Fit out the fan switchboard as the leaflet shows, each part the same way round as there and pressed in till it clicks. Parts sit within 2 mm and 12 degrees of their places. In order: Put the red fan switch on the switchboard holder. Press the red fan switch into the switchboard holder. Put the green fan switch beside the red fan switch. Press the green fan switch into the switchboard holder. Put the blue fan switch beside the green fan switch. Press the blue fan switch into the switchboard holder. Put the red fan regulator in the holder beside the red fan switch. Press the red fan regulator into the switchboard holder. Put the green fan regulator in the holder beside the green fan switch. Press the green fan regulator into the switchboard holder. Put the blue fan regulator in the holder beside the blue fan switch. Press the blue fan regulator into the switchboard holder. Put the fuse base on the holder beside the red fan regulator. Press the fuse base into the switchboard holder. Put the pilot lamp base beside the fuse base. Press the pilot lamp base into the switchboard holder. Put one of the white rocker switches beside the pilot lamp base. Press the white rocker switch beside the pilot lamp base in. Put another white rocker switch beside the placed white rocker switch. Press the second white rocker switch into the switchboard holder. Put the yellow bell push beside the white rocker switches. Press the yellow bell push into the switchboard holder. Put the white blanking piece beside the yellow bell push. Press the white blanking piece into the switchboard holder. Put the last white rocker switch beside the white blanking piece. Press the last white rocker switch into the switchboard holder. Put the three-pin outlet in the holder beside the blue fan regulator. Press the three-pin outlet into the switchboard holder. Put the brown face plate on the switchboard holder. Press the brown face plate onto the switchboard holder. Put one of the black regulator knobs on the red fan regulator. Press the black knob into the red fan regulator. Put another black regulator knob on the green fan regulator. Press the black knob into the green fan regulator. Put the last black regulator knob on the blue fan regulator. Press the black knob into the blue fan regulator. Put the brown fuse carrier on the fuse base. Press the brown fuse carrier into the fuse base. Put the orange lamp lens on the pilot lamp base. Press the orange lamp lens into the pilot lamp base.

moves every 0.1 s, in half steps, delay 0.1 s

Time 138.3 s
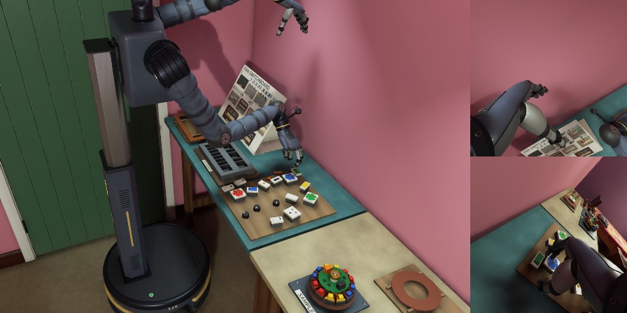C534 R573741593499600500550500414054t515512624i524581625m506581625r490540566l479540559e495693564 L564618638500600500408500460096t515512623i521394624m504394625r487393622l472396602e487601679

R522514486501514497500
hold
hold
hold
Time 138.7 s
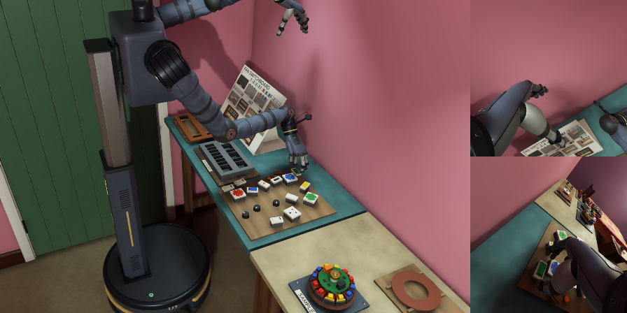C534 R577743590500600500542500409054t515512624i524581625m506581625r490540566l479540559e500689567 L564618638500600500408500460096t515512623i521394624m504394625r487393622l472396602e487601679

R500526500
R499550498
R499546498500502500500
R500528500
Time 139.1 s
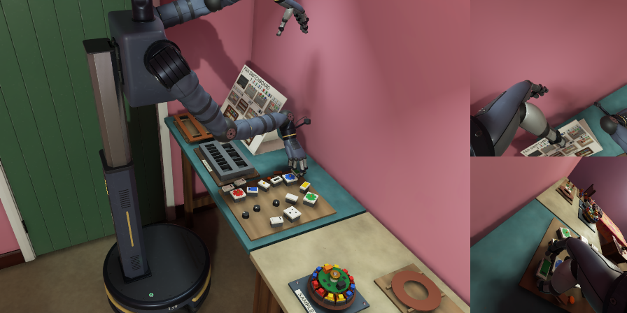C534 R577750590500600500542500409054t515512624i524581625m506581625r490540566l479540559e500689567 L564618638500600500408500460096t515512623i521394624m504394625r487393622l472396602e487601679

R500512500500500500500
R498504501
hold
hold
Rt500503500i500496500m500496500
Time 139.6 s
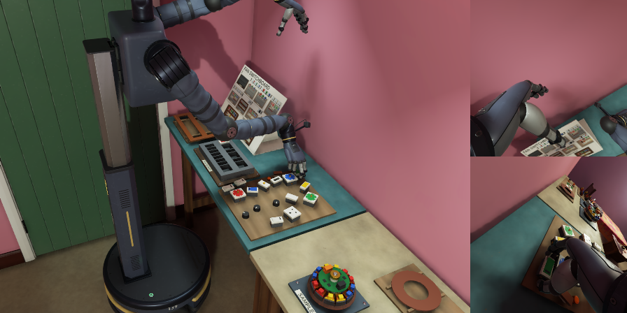C534 R577753590500600500541500409054t515512624i524581625m506581625r490540566l479540559e501688568 L564618638500600500408500460096t515512623i521394624m504394625r487393622l472396602e487601679

Rt500511500i500489500m500489500
Rt500510499i500495500m500495499r500500499
Rt500501500m500498500
Rt500506499i500496500m500496499
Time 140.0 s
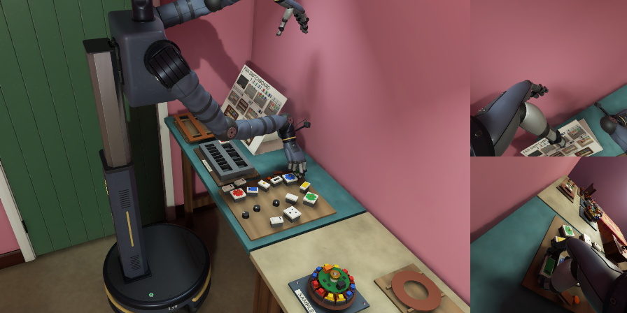C534 R577753590500600500541500409041t515519624i524575625m506575625r490540566l479540559e501688568 L564618638500600500408500460096t515512623i521394624m504394625r487393622l472396602e487601679

Rt502522495i499486498m500486497r500500498l500500498
Rt504538487i498480495m499480493r500500497
Rt504541484i498480494m499480492l500500497
R500496500t504541484i498478494m499479492r500500497
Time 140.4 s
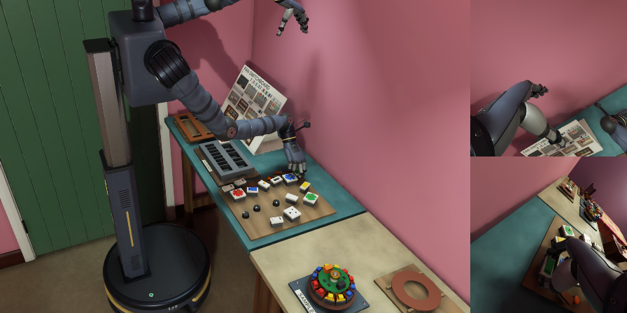C534 R577753590500600500541500409036t515521624i523572625m506572625r490540564l479540557e501688568 L564618638500600500408500460096t515512623i521394624m504394625r487393622l472396602e487601679

R500484500t504540485i498479494r500500497l501501498
R500468500t503537487i498480495m500481494r500500497l501501498
R500452500t502531490i498483496m500484495r500500497l500501498
R495442502500496500500t502525493i499487497m499487496l500500498
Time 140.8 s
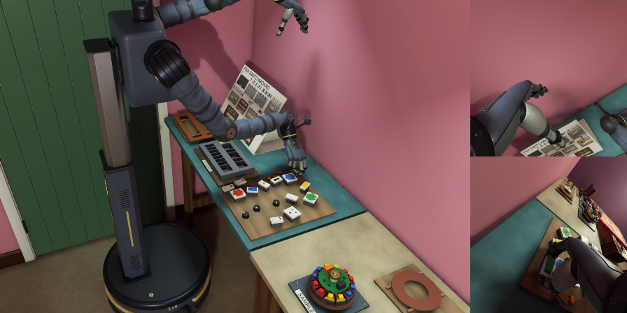C534 R577748590500600500541500409036t515521624i524572625m507572625r490540560l479541555e500689568 L564618638500600500408500460096t515512623i521394624m504394625r487393622l472396602e487601679

R468446517496476502500t502520496i499490498m499489497r500501497l500500498e475522474
R436458534491454504500t501516496i499492498m499491497l500501498e455534463
R411468545488442503500t501514497i499493498m500492498e442538459
R399478553488436503500t501513498m500493498r499501499l500501499e439534458
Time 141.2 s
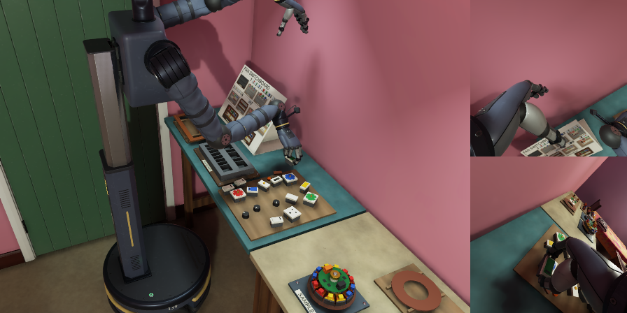C534 R568737594499600496561497421037t515520624i524572625m506572625r491541557l479541552e495693563 L565618638500600500408500460096t515512623i521394624m504394625r487393622l472396602e487601679

R395490554487432501500t501519496i499490498m500490497e443530456
R395498554487432501500t503530492i499486497m499485495r499502499e449524455
R393502555488434499500t503534489i498484496m499484494e456518456
R393502555490434498500i498483496m499483494e464512459
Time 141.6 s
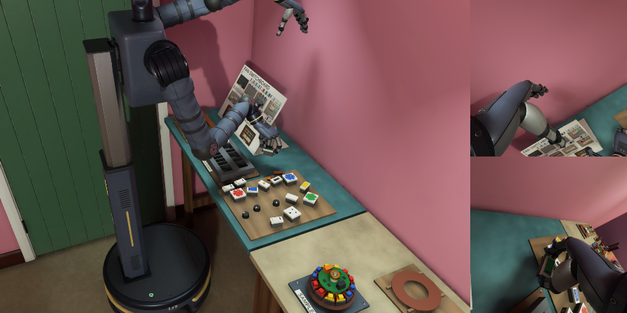C534 R546735606503599487592492461037t515521624i524572625m506572625r490542556l478542551e483700553 L564618638500600500408500460096t515512623i521394624m504394625r487393622l472396602e487601679

R393504555489432496500t503531490i498484496e469508461
R393506555489432496500t503530491m500484495e477506464
R394512553490434493500t502528492i499485497m500485495e482504466
R400516550492436493500t502526493i499486497m500486496e486502469
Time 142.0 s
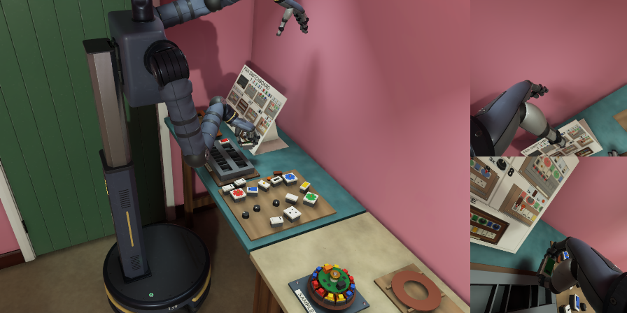C534 R523736618515597483599487511036t515521624i523572625m506572625r490543556l478542551e476702545 L564618638500600500408500460096t515512623i521394624m504394625r487393622l472396602e487601679

R421516538495450494500t501523494i499488497m499488496e492500477
R445516525498466496500t501520495i499489498m499489497
R473522512500482500500t501518496i499490498m499490497
R494526505t501517496i499491498m500490497
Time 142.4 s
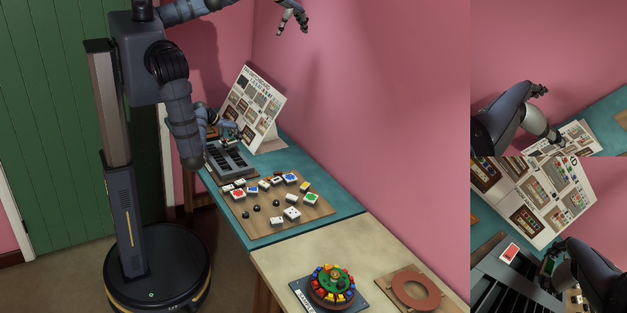C534 R508739625525596486589484544037t515521624i524572625m506572625r490543556l478542551e474702540 L564618638500600500408500460096t515512623i521394624m504394625r487393622l472396602e487601679

R501516502t501518496i499490498
Rt501522495i499489498m500488497
R500500500t502525494i499487497m499487496
hold
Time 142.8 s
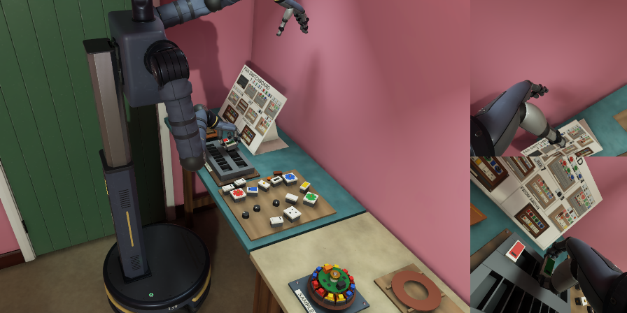C534 R507742625524596487588484544037t515520624i524572625m506572626r490543556l478542551e473702540 L564618638500600500408500460096t515512623i521394624m504394625r487393622l472396602e487601679

Rt502524494
R503508501i499488497
R501516502
R499512503
R495504502
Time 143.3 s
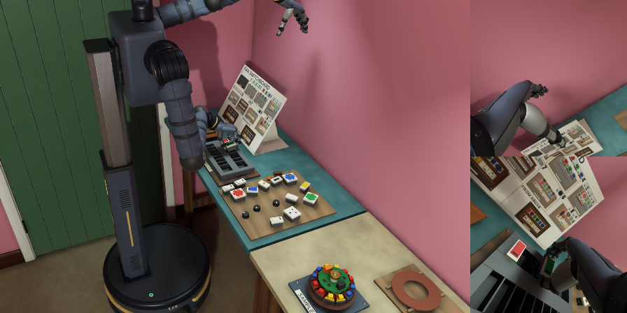C534 R508744626524596487588484544037t515520624i524572625m506572625r490543556l478542551e473702540 L564618638500600500408500460096t515512623i521394624m504394625r487393622l472396602e487601679

R490500502
R492502502501500502500
R499504498507500510500
R506508493514502520500
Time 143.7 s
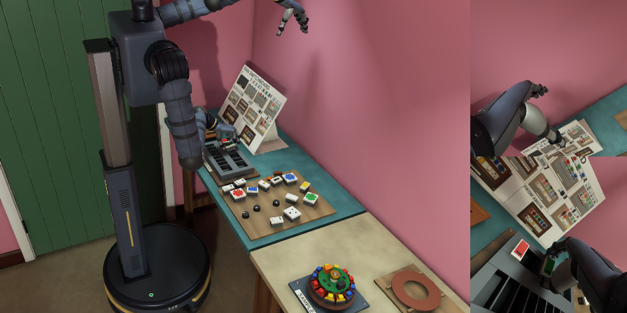C534 R506745626524596487588484544037t515521624i524572625m506572625r490543556l478542551e472702540 L564618638500600500408500460096t515512623i521394624m504394625r487393622l472396602e487601679

R507512492519502527500
R510510493518502525500
R506506495513500518500
R505504496507500510500
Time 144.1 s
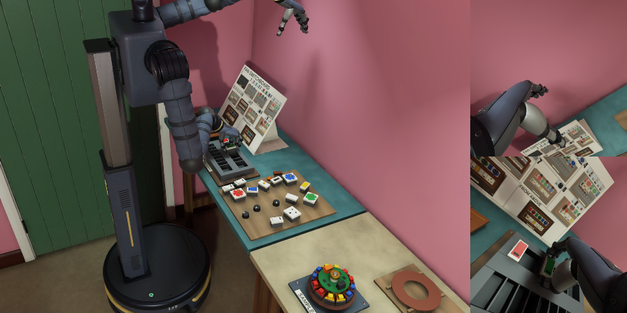C534 R508747625507600498591494542037t515520624i524572625m506572625r490543556l478542551e474701535 L564618638500600500408500460096t515512623i521394624m504394625r487393622l472396602e487601679

hold
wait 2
Rt501518496i499491498m500491497
R502500499t500506499i499497499m500497499
Rt500499500i500501500m500501500
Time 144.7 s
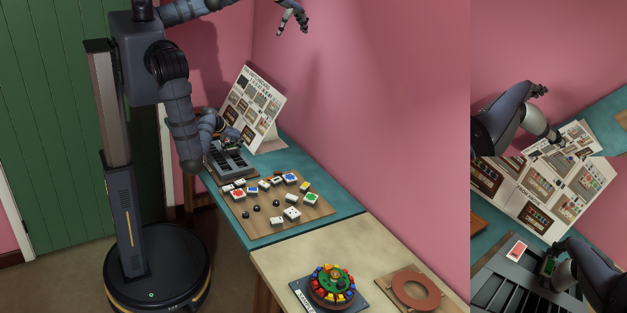C534 R508747625502600502591497541037t515520624i524572625m506572625r490543556l478542551e474701533 L564618638500600500408500460096t515512623i521394624m504394625r487393622l472396602e487601679

R502498499t500498500i500502500m500502500
Rt500497500i500503500m500503500
Rt500497500i500504500m500504500
Rt500496500i500505500m500505500r500500503l501498503
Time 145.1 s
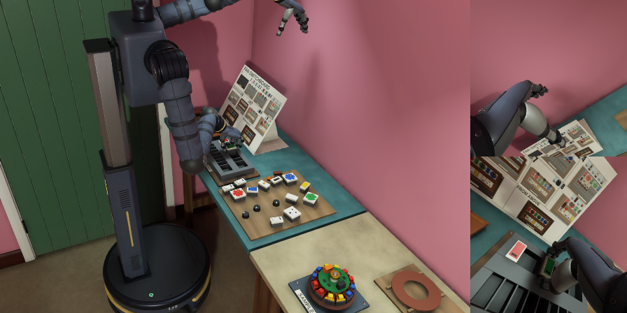C534 R508747625502600501591497541042t515517624i524574625m506574626r490543556l478542551e474701533 L564618638500600500408500460096t515512623i521394624m504394625r487393622l472396602e487601679

Rr500499504l500499503
Rt500499500r500498507l500498505
R498496501e508498498
R500488500r500500503l500500503
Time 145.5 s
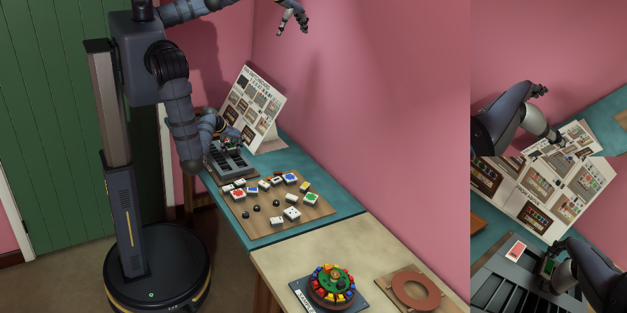C534 R508747625502600501591497541050t515514624i524579625m506579626r490541560l478540555e474701533 L564618638500600500408500460096t515512623i521394624m504394625r487393622l472396602e487601679

R500480500r500500502l501500502
R497474499502500495500r500500502
R493472499505500491500
R495482498504500494500l500500501
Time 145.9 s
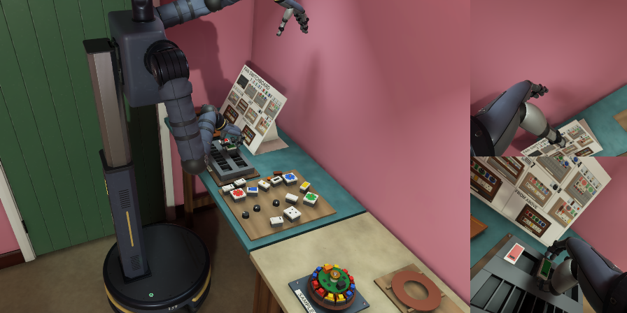C534 R508742625504600502591495541050t515514624i524579625m506579626r490541564l479540558e475701533 L564618638500600500408500460096t515512623i521394624m504394625r487393622l472396602e487601679

R497494499501500497500r500499501
hold
hold
Rt500504500i500496500m500495500l501499501
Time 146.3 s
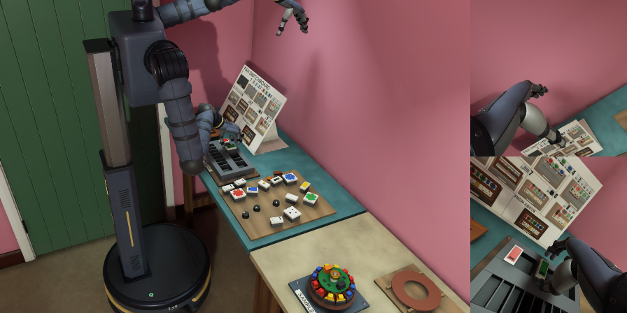C534 R507740625507600503591492541050t515514624i524579625m506579626r490540566l478540559e474701532 L564618638500600500408500460096t515512623i521394624m504394625r487393622l472396602e487601679

Rt500512500i500488500m500488500
Rt500512500i500488500m500488500
Rt500511500i500488500m500488500
Rt500505500i500495500m500494500
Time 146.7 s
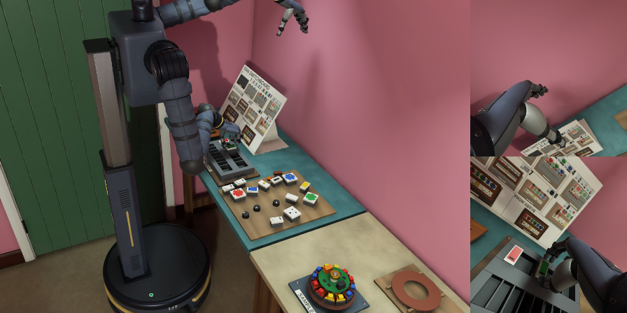C534 R507740625507600503591492541031t515523624i524569625m506569626r490540566l479539560e474701532 L564618638500600500408500460096t515512623i521394624m504394625r487393622l472396602e487601679

Rt500503500i500496500m500496500
Ri499500500
Rt500508498i499495499m500495498r500501499l500501499
Rt500503500i500499500m500500499r500501500
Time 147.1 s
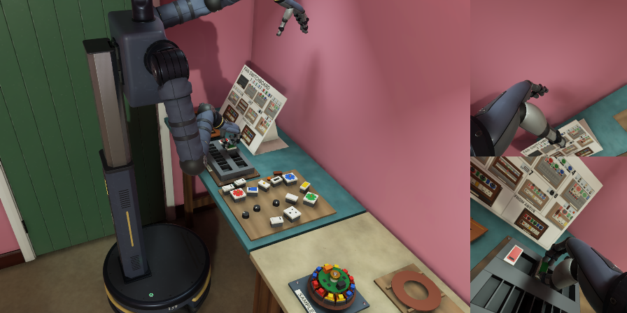C534 R507740625507600503591492541020t515529624i524563625m506563626r490540566l479539560e474701532 L564618638500600500408500460096t515512623i521394624m504394625r487393622l472396602e487601679

Rt500508498i500496499m500497498r500500499l500500499
Rt500498501i500501501m500502501r500500501l500500501
R500502500
hold
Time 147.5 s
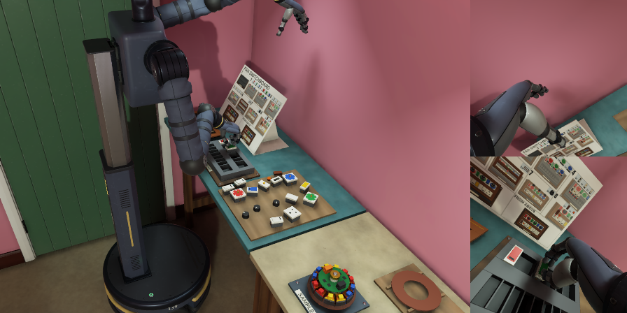C534 R507740625507600503591492541011t515535623i523560625m506560624r490540566l479539559e474701532 L564618638500600500408500460096t515512623i521394624m504394625r487393622l472396602e487601679

hold
R500502500
R500504500
R500508500
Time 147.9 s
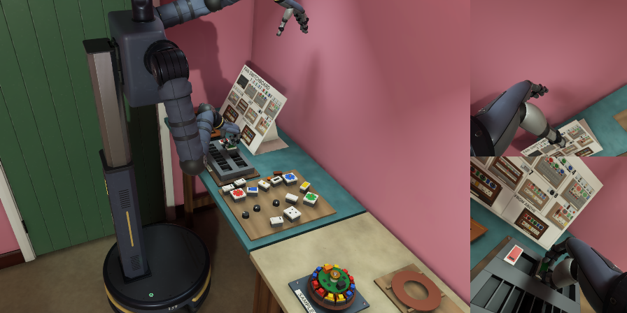C534 R507741625507600503591492541016t515531624i523562626m506562625r490540567l479539560e474701532 L564618638500600500408500460096t515512623i521394624m504394625r487393622l472396602e487601679

R500516500
R501524497
R501526497
R501528497i501501500
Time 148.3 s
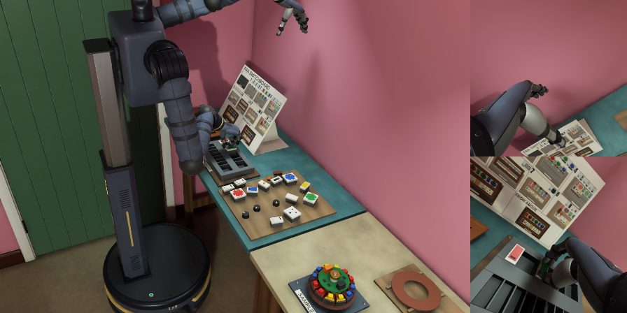C534 R507743625507600504591492541016t515531625i523561626m506562625r490540567l479539560e474701532 L564618638500600500408500460096t515512623i521394624m504394625r487393622l472396602e487601679

R501532497t500501500
R501532497i501502500
Rm500502501
Rt500502499i501504500m501503501
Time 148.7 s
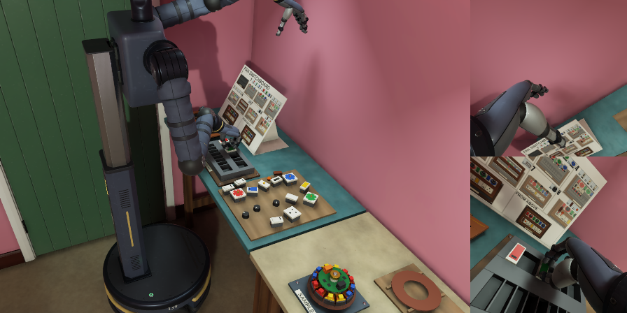C534 R508745625508600505591491541016t515530625i523560625m506561625r490540567l479539560e473701532 L564618637500600500408500460096t515512623i521394624m504394625r487393622l472396602e487601679

hold
R499528498t500502500i501504501
R499524498t500503500i501505502m500503502 L504502505
R499510498t500498501i500508502m500506502
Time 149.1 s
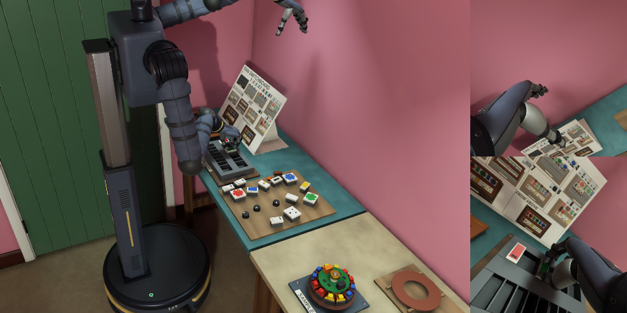C534 R507745625508600505591491541016t515530624i524562624m507561624r490540567l479539560e473701532 L564618637500600500408500460096t515512623i521394624m504394625r487393622l472396602e487601679

R502492499t500490500i500513501m500513501
R502476499t500484500i501516501m500516501e511496499
R503462492t500486500i500512500m500513500 L502498499
R512462459498508501500i500506500m500506500
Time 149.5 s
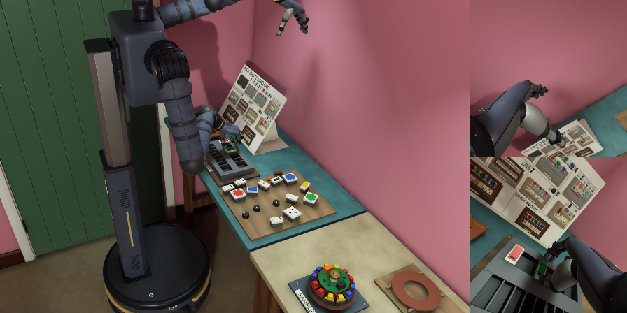C534 R508741625507600503591492541041t515520624i524576625m506575625r490540567l479539560e474701532 L564618638500600500408500460096t515512623i521394624m504394625r487393622l472396602e487601679

R525466420499516503500
R534476397499520503500
R538486386500522504500e501468411
R540494381500524504500e504460408
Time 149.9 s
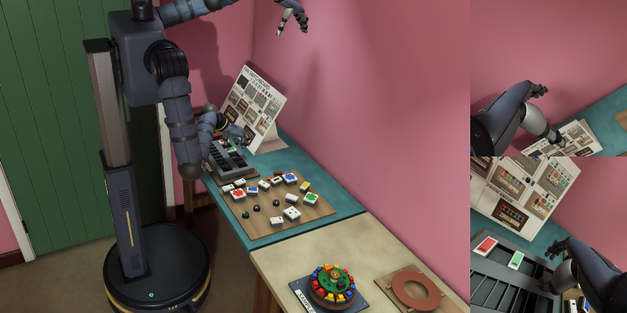C534 R513735607506600502595494530050t515514625i524579625m506579625r490540567l479539560e474698521 L564618638500600500408500460096t515512623i521394624m504394625r487393622l472396602e487601679

R540500381497524503500e501454410
R538504381497524503500e499448415
R539510383497524503500e498442418
R538524386499524503500e495442427
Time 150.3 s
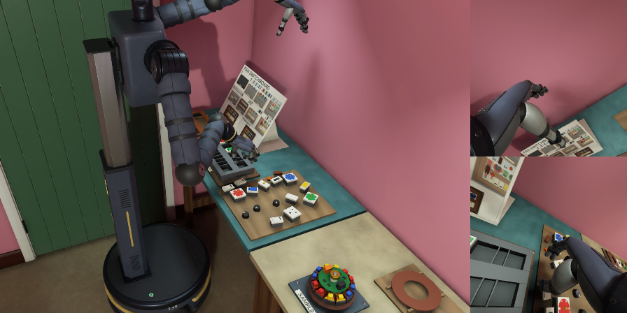C534 R522735581503600501599497513050t515514625i524579625m506579625r490540567l479539560e475688501 L564618638500600500408500460096t515512623i521394624m504394625r487393622l472396602e487601679

R536538391499522503500
R528538417499518503500
R519528445499512503500
R510516474
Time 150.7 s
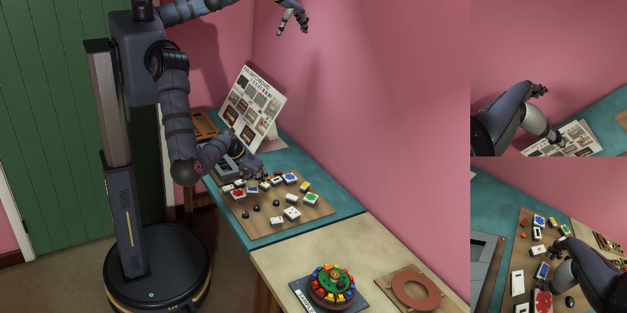C534 R529742560500600500600500498050t515514625i524579625m506579625r490540567l479539560e474676488 L564618637500600500408500460096t515512623i521394624m504394625r487393622l472396602e487601679

R501506493500502500500
R500500500
hold
hold
hold
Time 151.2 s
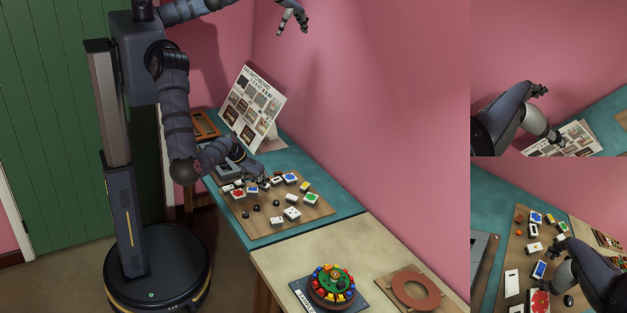C534 R530743558500600500600500496050t515514625i524579625m506579625r490540567l479539560e473675486 L564618638500600500408500460096t515512623i521394624m504394625r487393622l472396602e487601679

R499526503
R499550503
R500546500
R500528500
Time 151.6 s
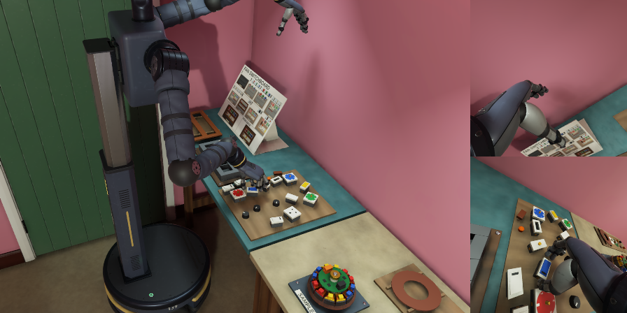C534 R530750558500600500600500496050t515514625i524579625m506579625r490540567l479539560e472677488 L564618638500600500408500460096t515512623i521394624m504394625r487393622l472396602e487601679

R500514500
hold
hold
hold
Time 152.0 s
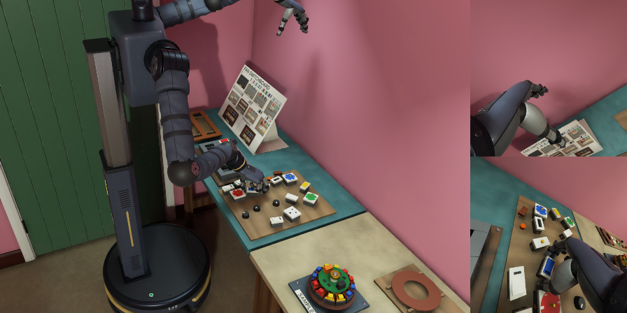C534 R530753558500600500600500496050t515514625i524579625m506579625r490540567l479539560e471679490 L564618638500600500408500460096t515512623i521394624m504394625r487393622l472396602e487601679

Rt500506500i500495500m500495500
hold
Rt500506500i500495500m500495500
Rt500505500i500495500m500495500
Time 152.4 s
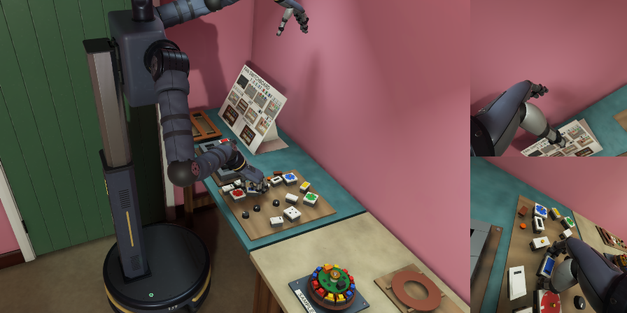C534 R530753558500600500600500496042t515519625i524575625m506575626r490540567l479539560e471679490 L564618638500600500408500460096t515512623i521394624m504394625r487393622l472396602e487601679

Rt500508499m500496499r500500499l500500499
Rt502525493i499489497m499489496r500500497l500500498
Rt504539485i498482495m499482493l501500497
Rt504538485i498481495m499482493r500500497
R500492500t503537486i498479495m499480493r500500497l501501497
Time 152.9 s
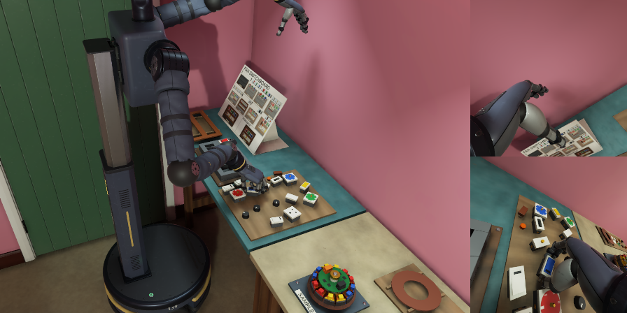C534 R530753558500600500600500496036t516522624i524573625m506573625r490540564l479539558e471679490 L564618638500600500408500460096t515512623i521394624m504394625r487393622l472396602e487601679

R500476500t503535487i498480495r500500497
R500460500t503532489i498481495m500482494r500500497l500500498e514484487
R498446501t502527492i498485497m500485496r500500497l500500498e519478483
R494442520497494499500t502523494i498487498m500488497l500500498
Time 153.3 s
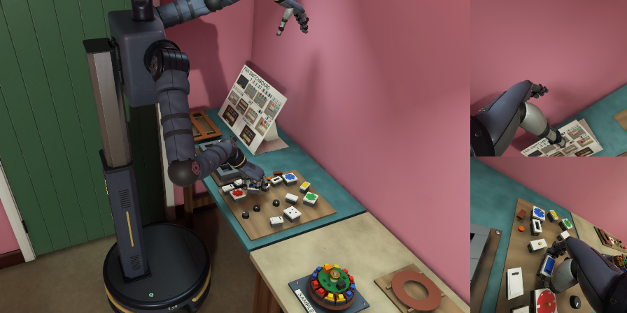C534 R530748558500600500600500496036t515522624i524573625m506573625r490540561l479540555e472677488 L564618638500600500408500460096t515512623i521394624m504394625r487393622l472396602e487601679

R485450553491484495500t501519495i498489498m499489497r500501497l500501498
R475462584488476492500t501517496i499490498m500490497l500501498
R470472604487472491500t501514497i499491498m500491497l500501498
R467484612488470488500t501516497i499490498m500490497r500501499
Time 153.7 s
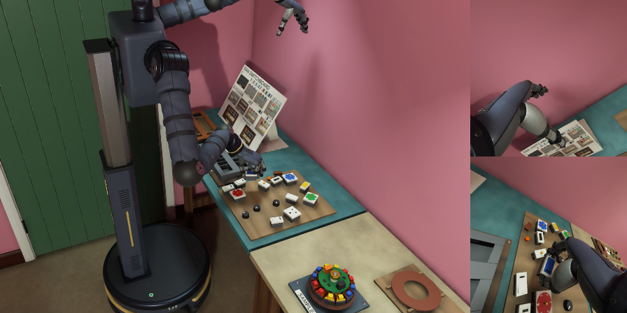C534 R527737568504600495600497507037t515522624i524573626m506573626r490541558l478541552e475681492 L564618637500600500408500460096t515512623i521394624m504394625r487393622l472396602e487601679

R466494612490470487500t501521495i499489498m499489497e508554584
R466506612490470487500t502526493i499487497m499487496r500501499e508546584
R467514610490470487500t502527492r499501499e504542586
R469516596492474488500m500487496e502532572
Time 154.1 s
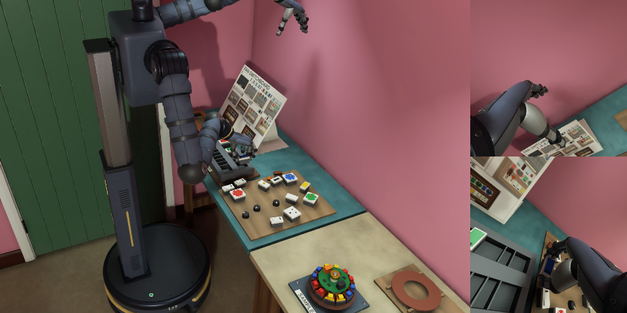C534 R520736592515598488595489529037t515521624i524573625m506573625r490542557l478542551e476693510 L564618638500600500408500460096t515512623i521394624m504394625r487393622l472396602e487601679

R477516570496480491500t502526493
R486518542498488495500
R494524516
R498522501502498499500t502524493i498488497m500488496
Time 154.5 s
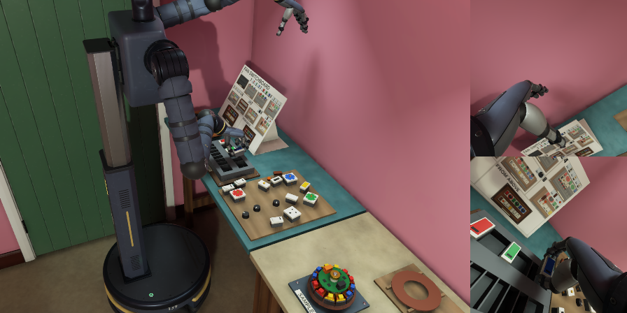C534 R515739608524596486588484544037t515521624i524573625m506573625r489542556l478542551e476698523 L564618638500600500408500460096t515512623i521394624m504394625r487393622l472396602e487601679

hold
Rt502523494i498489497m499489496
hold
Rt502525493i499488497m499488496
